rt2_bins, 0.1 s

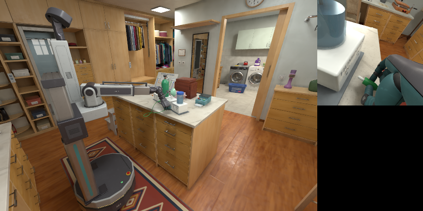R 675 -291 912, 32 7 -95, -22 -96 -15, 0, tips 19 37 103, 19 60 105, 7 32 69, -8 28 63, -17 31 56. Base. Camera -150 -1196 1475, 56 73 -39, 79 -62 -3

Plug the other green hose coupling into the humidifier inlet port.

0 129 128 128 128 128 128 255 127 126 128 127 129 128 128 128 128 128 128 128 128 128 128 128 128 128
